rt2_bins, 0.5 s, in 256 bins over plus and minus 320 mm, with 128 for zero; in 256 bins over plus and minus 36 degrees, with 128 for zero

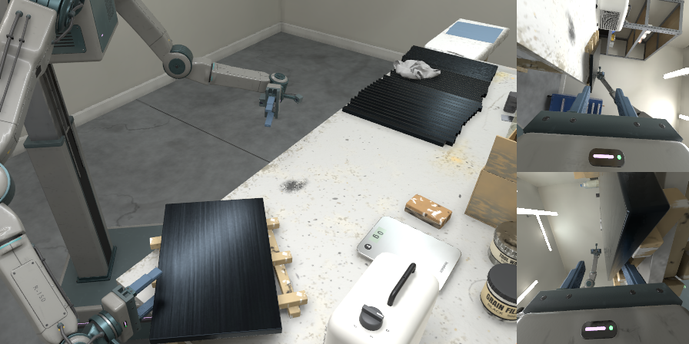R 274 -621 71, 69 72 -4, -4 -3 -100, 67. L 593 -19 128, -27 -96 -5, 3 -6 100, 47. Camera 442 -1242 854, 7 79 -61, 99 -10 -1

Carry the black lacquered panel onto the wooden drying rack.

0 98 113 141 128 128 128 100 128 128 128 128 128 128 146
